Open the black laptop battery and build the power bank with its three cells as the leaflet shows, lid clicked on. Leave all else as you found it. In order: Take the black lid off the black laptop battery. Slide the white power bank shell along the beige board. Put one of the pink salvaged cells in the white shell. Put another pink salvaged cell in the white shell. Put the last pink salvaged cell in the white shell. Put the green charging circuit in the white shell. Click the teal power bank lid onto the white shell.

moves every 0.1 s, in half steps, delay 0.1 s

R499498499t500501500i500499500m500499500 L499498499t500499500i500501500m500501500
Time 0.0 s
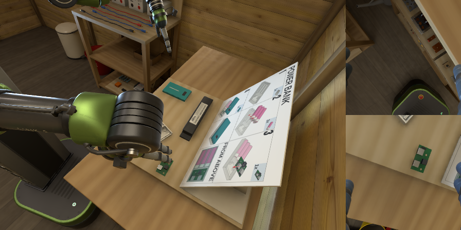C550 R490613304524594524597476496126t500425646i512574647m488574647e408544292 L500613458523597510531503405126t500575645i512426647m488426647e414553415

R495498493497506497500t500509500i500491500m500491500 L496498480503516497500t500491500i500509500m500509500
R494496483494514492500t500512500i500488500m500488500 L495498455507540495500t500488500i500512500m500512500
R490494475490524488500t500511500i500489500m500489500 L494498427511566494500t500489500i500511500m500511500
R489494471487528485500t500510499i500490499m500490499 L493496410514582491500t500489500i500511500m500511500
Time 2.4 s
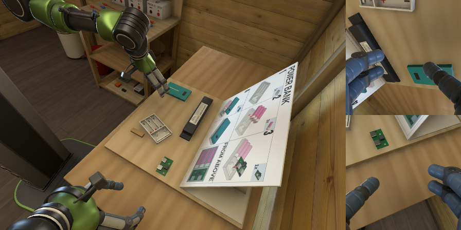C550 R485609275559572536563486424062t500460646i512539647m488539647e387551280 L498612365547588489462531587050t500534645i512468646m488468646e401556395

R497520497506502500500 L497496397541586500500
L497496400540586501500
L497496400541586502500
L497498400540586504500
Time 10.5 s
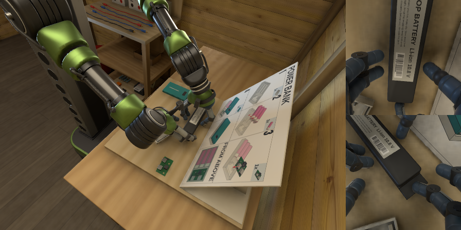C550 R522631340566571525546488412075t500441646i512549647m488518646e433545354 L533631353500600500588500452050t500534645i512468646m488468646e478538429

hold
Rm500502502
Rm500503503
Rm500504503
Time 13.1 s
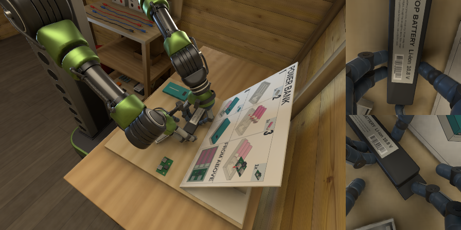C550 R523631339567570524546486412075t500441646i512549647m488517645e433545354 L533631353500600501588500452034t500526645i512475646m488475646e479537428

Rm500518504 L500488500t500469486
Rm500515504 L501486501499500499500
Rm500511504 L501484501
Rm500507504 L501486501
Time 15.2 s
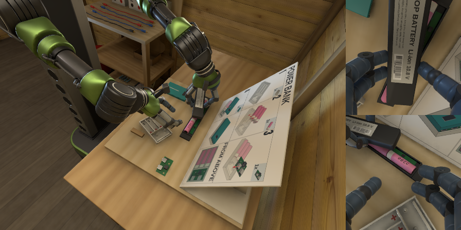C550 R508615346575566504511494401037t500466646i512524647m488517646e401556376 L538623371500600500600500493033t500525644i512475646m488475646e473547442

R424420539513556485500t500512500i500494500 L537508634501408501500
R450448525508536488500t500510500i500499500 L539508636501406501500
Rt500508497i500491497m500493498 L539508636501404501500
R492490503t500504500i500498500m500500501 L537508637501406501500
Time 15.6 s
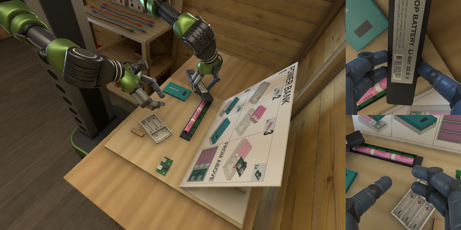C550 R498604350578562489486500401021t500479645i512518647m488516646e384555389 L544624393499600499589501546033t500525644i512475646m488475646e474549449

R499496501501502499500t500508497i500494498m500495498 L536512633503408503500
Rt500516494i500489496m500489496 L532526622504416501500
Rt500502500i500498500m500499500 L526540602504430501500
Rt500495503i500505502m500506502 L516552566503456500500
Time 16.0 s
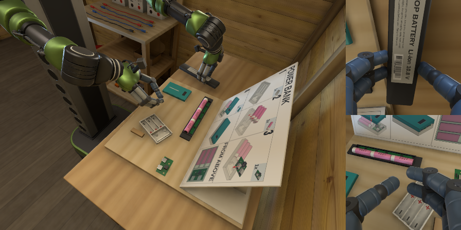C550 R498604350578561488485500401001t500491641i512509644m488508644e383555390 L550628414499600499556501583033t500525644i512475646m488475646e477549453

Ri500508503m500509503 L506556532
L500550508
L499540501500498500500
L497524500
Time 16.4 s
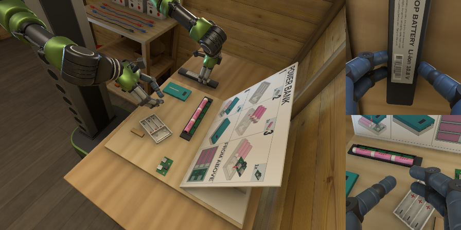C550 R498604350578561488485500401017t500482646i512517647m488517647e383555390 L551637418499600500548501588033t500525644i512475646m488475646e481548452

hold
hold
hold
hold
hold
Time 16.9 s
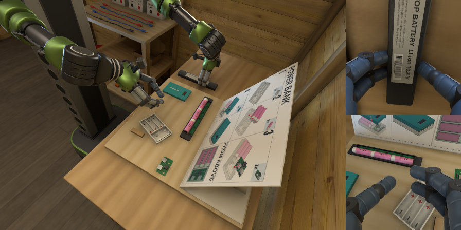C550 R498604350578561488485500401018t500482646i512517647m488517647e383555390 L551638418498600500548501588033t500525644i512475646m488475646e481547452

R497500500
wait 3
R493482499 Lt500478492i500519494m500519494
R484470491499502501500 Lt500493499i500506499m500506499
R455478467499504504500 Lt500501500i500499500m500499500
R424500441500508508500 L497496500t500502500i500498500m500498500
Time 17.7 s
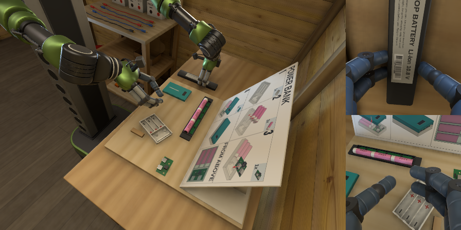C550 R497601349578562488485500401018t500482646i512517647m488517647e382554391 L551638418498600500548501588035t500526645i512474647m488474647e481547452

R396520418502512510500 L497478500t500503500i500497500m500497500
R383530409503514511500 L494458497499498499500t500504500i500495500m500495500
R375536405503514511500 L481442485488480492500t500514500i500487500m500487500
R377536406502514513500 L462438471475462486500t500520501i500481500m500481500
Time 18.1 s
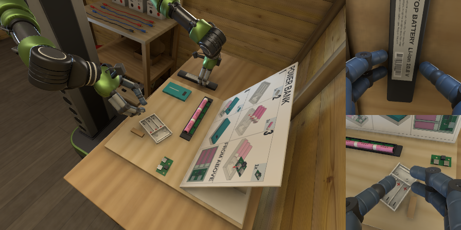C550 R480604336574566484479500402018t500482646i512517647m488517647e386554397 L551634417499600499547501588043t500531645i512470647m488470647e478549454

R390532416501512511500 L447440454462444482500
R409526430502510510500 L437446445454434482500t500509500
R441516457 L435450441450428484500
R471508479 L433454436447428490500
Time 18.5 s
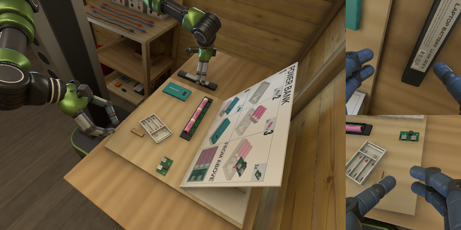C550 R463609322569570481473500404018t500482646i512517647m488517647e392555396 L543625409513597480519518597078t500549646i512453647m488453647e467553461

L435458435445428495500
R499500499499502501500 L435462432442430501500
L437468429441430505500
L437470426441430511500
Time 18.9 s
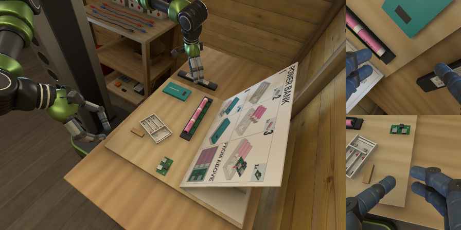C550 R461610320568571480472500404018t500482646i512517647m488517647e392555395 L532617397529587459481547586079t500549645i512452647m488453647e458555467

L437474424441432517500
L438476419440434521500
L438482416440434527500
L439488412443434532500
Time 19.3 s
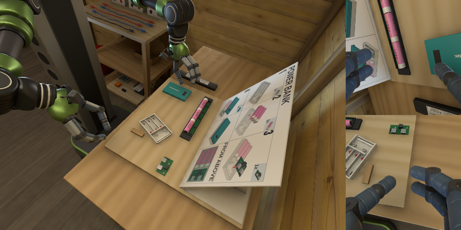C550 R461610320568571480471500404018t500482646i512517647m488517647e392555396 L523613384542574447448567552079t500549645i512452647m488453647e454556472

L439492409446434538500
L442496406448436542500
L443502405451436545500
L445508403454436547500
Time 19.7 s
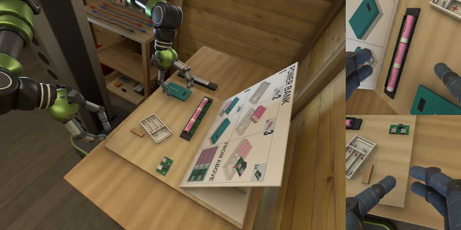C550 R461610320568571480471500404018t500482646i512517647m488517647e392555395 L513611368549566443422563506079t500549645i512452647m488453647e453556471

L447514400458436551500
L450520400461436551500
L456522403465436550500
L459526411469442545500
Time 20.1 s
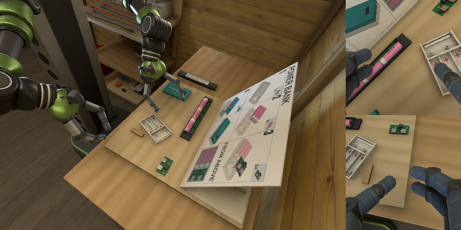C550 R461610320568571480471500404018t500482646i512517647m488517647e392555395 L505614352551567446414535463079t500549645i512452647m488453647e455555464

L467532432478454536500
L478536453483468525500
L489528476491482513500
hold
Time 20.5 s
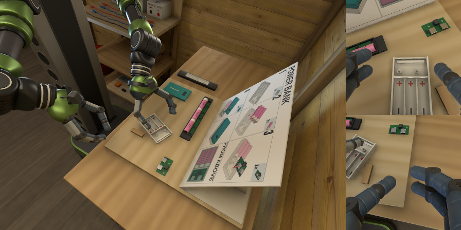C550 R461610320568571480471500404018t500482646i512517647m488517647e392555396 L500619340551571451423513438079t500549645i512452647m488453647e457554456

hold
hold
hold
hold
L499524501
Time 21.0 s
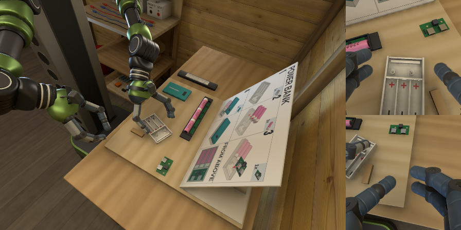C550 R461610320568571480471500404018t500482646i512517647m488517647e392555396 L499621340551571451423511437079t500549645i512452647m488453647e457554456

L497548503
L497560503
L497552503
L499540501
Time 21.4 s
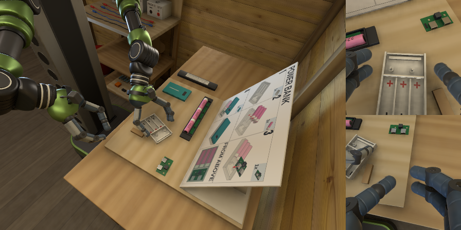C550 R461610320568571480471500404018t500482646i512517647m488517647e392555396 L499628340551571451423511437079t500549645i512452647m488453647e458553453

L497530503
L499516501
hold
hold
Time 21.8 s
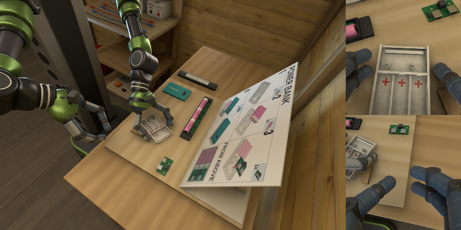C550 R461610320568571480471500404018t500482646i512517647m488517647e392555396 L499633339551571451423511437079t500549645i512452647m488453647e459552451

hold
Lt500496500i500504500m500504500
Lt500495500i500510500m500510500
L500500503500502500500t500495500m500505500
Lt500495500i500505500m500505500
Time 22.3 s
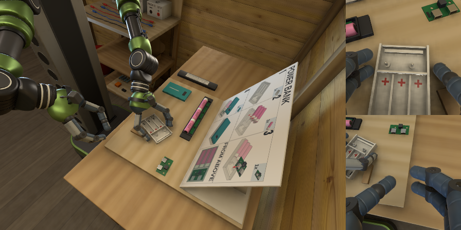C550 R461610320568571480471500404018t500482646i512517647m488517647e392555396 L499633339551571451423511437071t500546645i512458647m488458647e459552451

Lt500495500i500503500m500504500
Lt500495500
Lt500494499i500505499m500505499
Lt500480497i500515498m500515498
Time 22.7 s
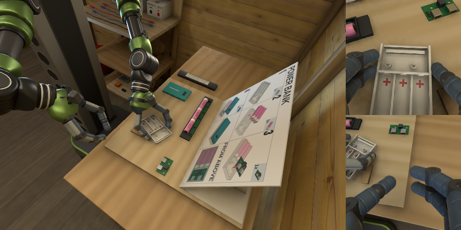C550 R461610320568571480471500404018t500482646i512517647m488517647e392555396 L499633340550571450423511437065t500543645i512463647m488460647e459552451

L499496501t500469492i500523495m500525495
L499490504500498500500t500470492i500520495m500526494
L501480511500492500500t500476494i500512497m500528495
L502476524500484500500t500487498i500500501m500525497
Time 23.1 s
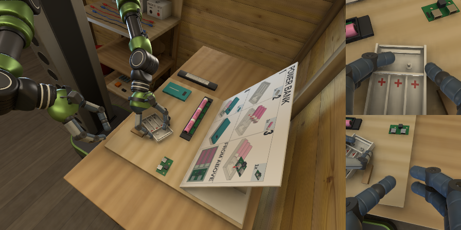C550 R461610320568571480471500404018t500482646i512517647m488517647e392555396 L499632340550571451423511437049t500534644i512483642m488454646e459552451

L505480545500468500500t500494500i500492503m500521498
L507490563500452500500t500496501i500489503m500518499
L507498569499448499500t500497500i500490502m500516499
L507502561499452499500t500497500i500492501m500513499
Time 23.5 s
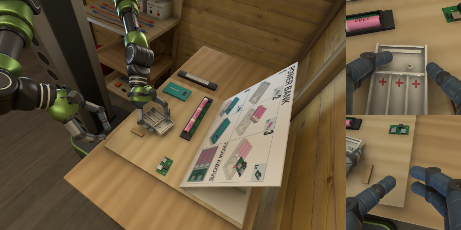C550 R461610320568571480471500404018t500482646i512517647m488517647e392555396 L501630349560571464440511421055t500538645i512475645m488456647e455555459

L505512539497468500500t500497500i500494501m500511499
L502520521497482500500t500497500
L501520511t500498500i500497501m500509500
hold
